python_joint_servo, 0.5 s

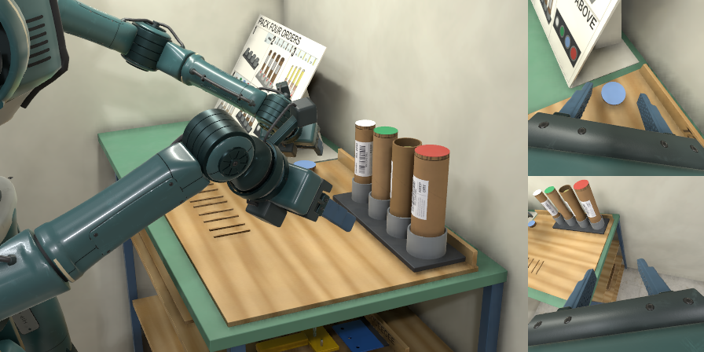R joints 1 49 11 116 -108 68 -20, 477 -327 243, 64 43 -64, 56 -83 1, 67. L joints 58 29 -84 66 17 -86 -67, 597 342 72, 38 69 -62, 88 -47 1, 72. Torso joints 480. Base. Camera 265 -1173 656, 15 91 -38, 98 -17 -3
right.servo_j([0.014, 0.862, 0.198, 2.023, -1.888, 1.181, -0.354])
right.gripper.move(0.067)
left.servo_j([1.017, 0.504, -1.462, 1.146, 0.303, -1.494, -1.176])
left.gripper.move(0.072)
torso.move(0.480)
base.move(0.000, 0.000, 0.000)

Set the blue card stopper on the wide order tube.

left.servo_j([0.978, 0.430, -1.467, 0.911, 0.281, -1.330, -1.179])
